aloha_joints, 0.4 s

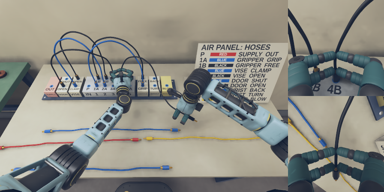R joints 37 40 -53 109 54 -99 87, 420 -170 83, 0 0 -100, 83 -56 0, 0, tips 19 -8 109, 19 9 109, -19 9 109, -19 -10 109. L joints 22 0 -31 60 91 36 11, 677 120 105, 99 14 -4, 13 -99 -6, 0, tips 19 8 109, 19 -7 108, -19 -10 109, -19 8 108. Torso joints 752. Base. Head 0 54. Camera 122 -1 643, 58 0 -81, 0 -100 0
[0.390, -0.001, -0.549, 1.046, 1.593, 0.625, 0.195, 0.00, 0.019, 0.008, 0.109, 0.019, -0.007, 0.108, -0.019, -0.010, 0.109, -0.019, 0.008, 0.108, 0.652, 0.707, -0.927, 1.903, 0.935, -1.722, 1.521, 0.00, 0.019, -0.008, 0.109, 0.019, 0.009, 0.109, -0.019, 0.009, 0.109, -0.019, -0.010, 0.109, 0.752, 0.000, 0.000, 0.000, 0.001, 0.949]

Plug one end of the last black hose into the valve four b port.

[0.380, 0.005, -0.549, 1.065, 1.589, 0.629, 0.194, 0.00, 0.019, 0.004, 0.107, 0.019, -0.004, 0.106, -0.019, -0.005, 0.106, -0.019, 0.005, 0.107, 0.653, 0.707, -0.926, 1.906, 0.936, -1.724, 1.522, 0.00, 0.019, -0.005, 0.107, 0.019, 0.003, 0.106, -0.019, 0.004, 0.105, -0.019, -0.004, 0.105, 0.752, 0.000, 0.000, 0.000, 0.000, 0.949]
